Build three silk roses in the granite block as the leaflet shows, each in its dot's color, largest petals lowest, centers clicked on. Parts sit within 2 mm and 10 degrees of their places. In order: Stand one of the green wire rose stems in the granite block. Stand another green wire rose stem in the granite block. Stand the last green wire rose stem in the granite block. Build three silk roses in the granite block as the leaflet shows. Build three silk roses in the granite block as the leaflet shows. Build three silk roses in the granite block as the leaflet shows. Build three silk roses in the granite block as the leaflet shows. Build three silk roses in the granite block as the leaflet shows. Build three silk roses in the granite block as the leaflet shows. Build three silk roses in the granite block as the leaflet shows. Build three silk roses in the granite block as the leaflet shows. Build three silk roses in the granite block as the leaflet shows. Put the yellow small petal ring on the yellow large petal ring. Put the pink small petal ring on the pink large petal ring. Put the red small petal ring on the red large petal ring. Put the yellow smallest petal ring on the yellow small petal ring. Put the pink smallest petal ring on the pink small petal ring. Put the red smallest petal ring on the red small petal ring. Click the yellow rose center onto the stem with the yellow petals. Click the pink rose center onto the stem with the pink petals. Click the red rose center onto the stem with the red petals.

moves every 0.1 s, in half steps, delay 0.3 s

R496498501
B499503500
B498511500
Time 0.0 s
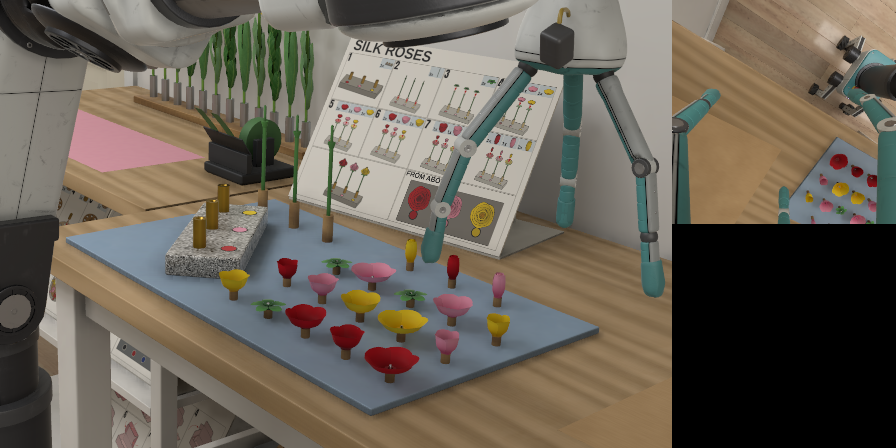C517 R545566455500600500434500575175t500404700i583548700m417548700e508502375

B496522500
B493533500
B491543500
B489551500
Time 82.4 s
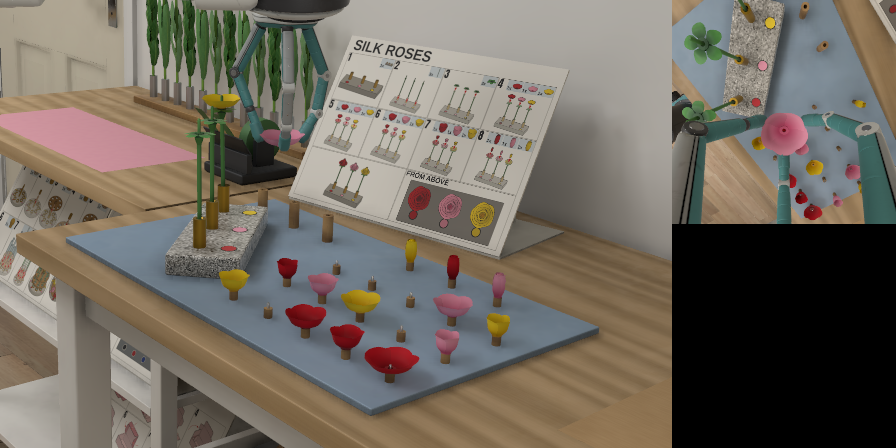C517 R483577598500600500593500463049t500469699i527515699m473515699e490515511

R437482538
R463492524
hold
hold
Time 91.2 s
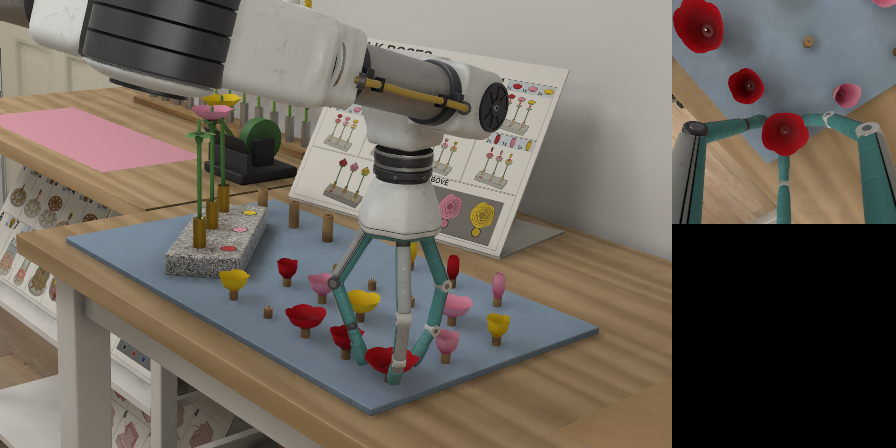C517 R519620515500600500591500458048t500470699i527515699m473515699e469523446

hold
R498488501
R496476501
R490456509
R481440519
R464426538
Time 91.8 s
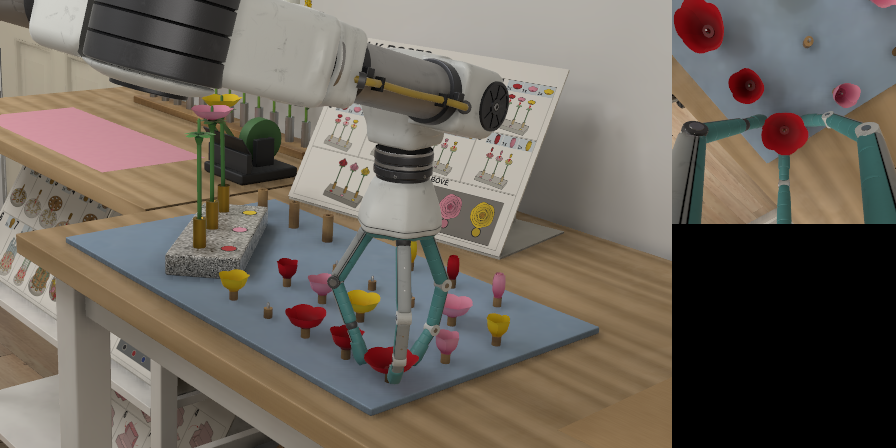C517 R520619515500600500591500458048t500469699i526515699m474516699e469523446

R448418556
R436418572
R431422580
R425426584
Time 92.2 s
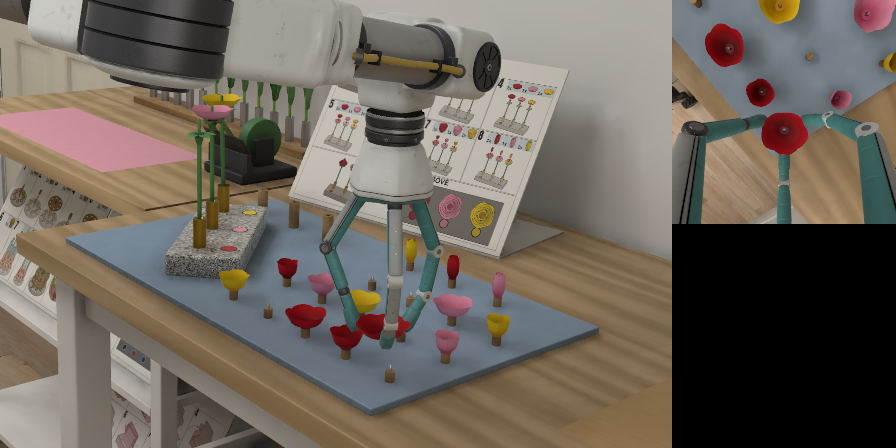C517 R517611518500600500591500458048t500469699i526515699m474516699e468521445

R423430584
R422432585e531496547
R422436587e535492552
R421438589
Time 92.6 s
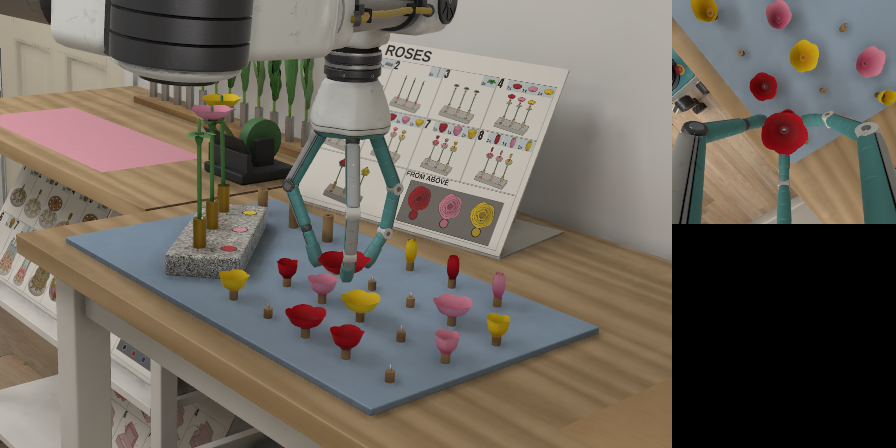C517 R505596533500600500591499458048t500469699i526515699m474516699e471521449

R421440589
R421442591
R420444592
R420446592
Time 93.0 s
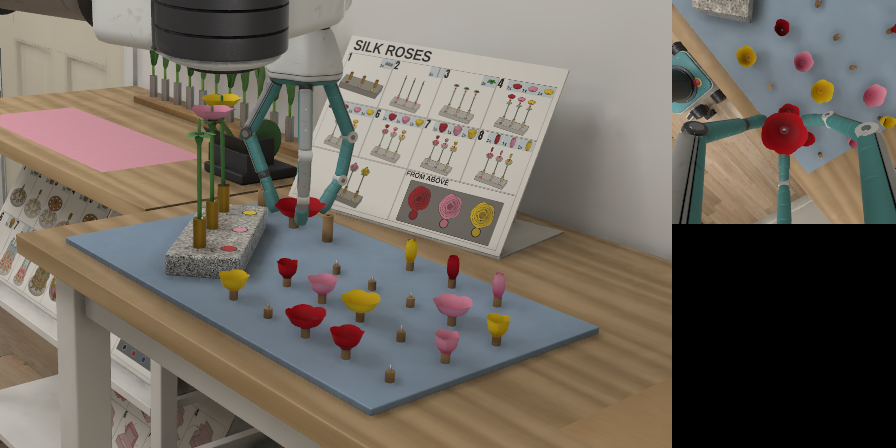C517 R492586548500600500591499458048t500469699i526515699m474516699e478520459

R420448594
R420450594
R421452596
R425458594
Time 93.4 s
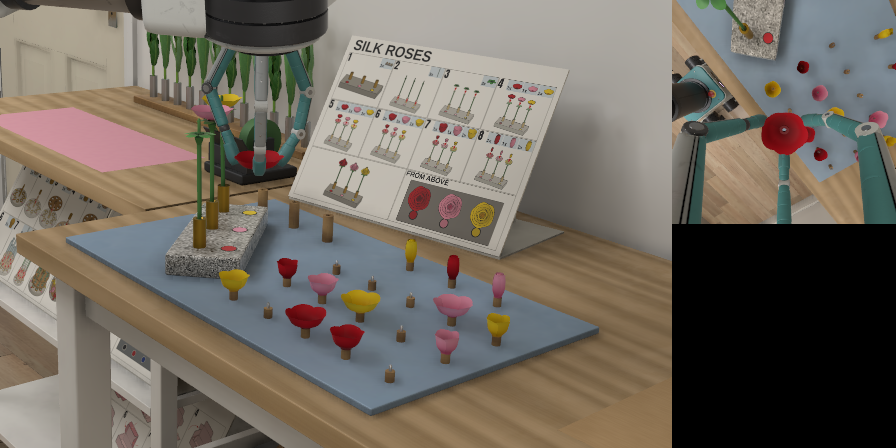C517 R480578562500600500591500458048t500469699i526515699m474516699e485518475

R432466590
R445478573e504484580
R461488556
R477494532
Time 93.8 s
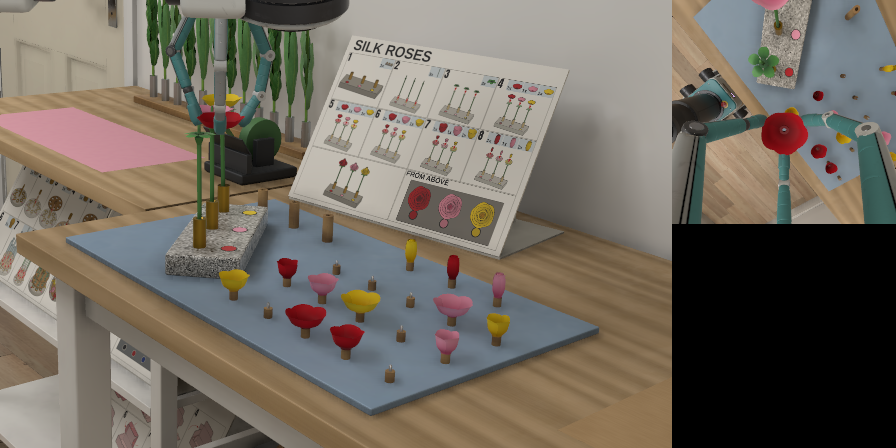C517 R466569580500600499591500458048t500469699i526515699m474516699e489516495

hold
hold
hold
R495498510
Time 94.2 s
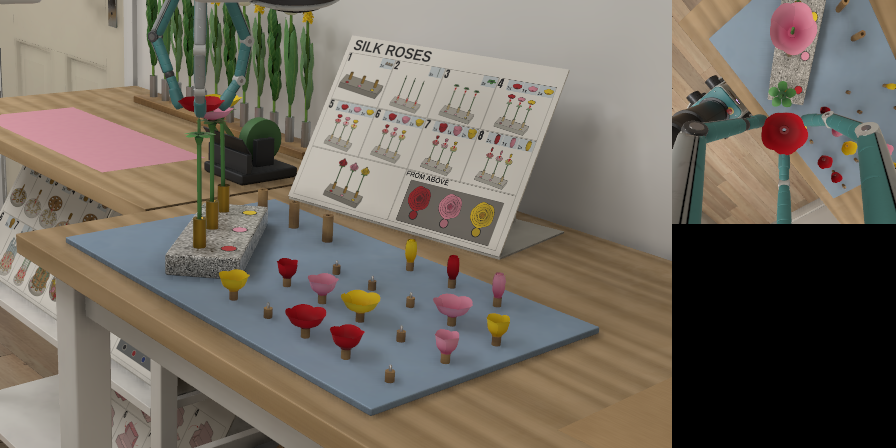C517 R460567589500600499591500458048t500469699i526515699m474516699e489513508

R493498523
R492498534
R490498541
R489502539
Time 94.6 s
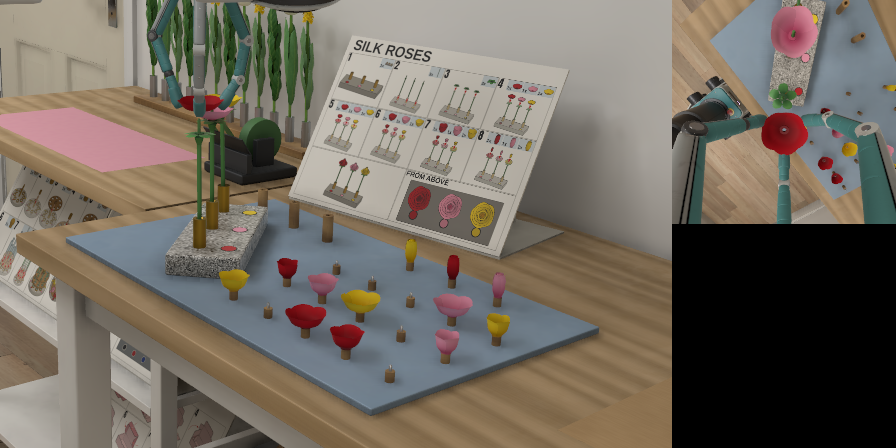C517 R460567590500600500591500458048t500469699i526515699m474516699e489513509

R490504536
R493510525
R496514514
R497516503
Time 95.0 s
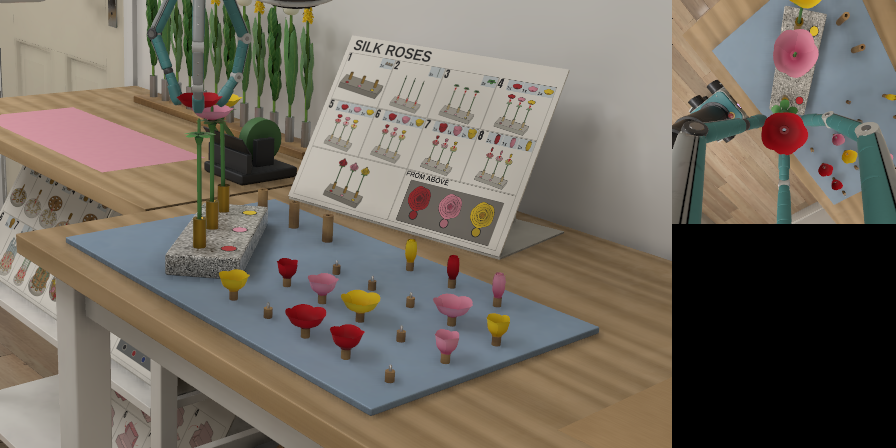C517 R458568596500600499591500458048t500469699i526515699m474516699e489513515

R496516501
R496516499
R496514501
hold
